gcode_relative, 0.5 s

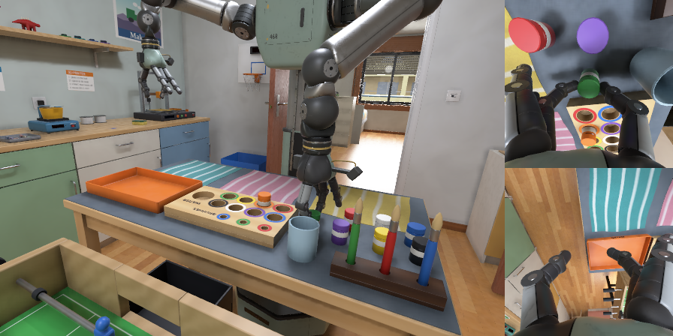R 479 -338 292, 1 1 -100, -15 99 1, 56, tips 0 -38 145, 23 99 132, 0 36 147, -23 99 132. L 539 329 45, -5 1 -100, 99 -9 -5, 28, tips 0 24 145, 23 -87 141, 0 -22 146, -23 -87 141. Base. Camera 1072 542 318, -77 -56 -29, -59 80 2

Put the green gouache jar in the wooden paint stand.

T1 G91 G1 X0.0 Y0.0 Z0.0 A0.0 B0.0 C0.0 S56.3
T2 G91 G1 X0.2 Y0.0 Z31.7 A0.0 B0.0 C0.0 S14.0
T2 M100 (index) 0.0 1.6 0.7
T2 M100 (ring) 0.0 1.6 0.7
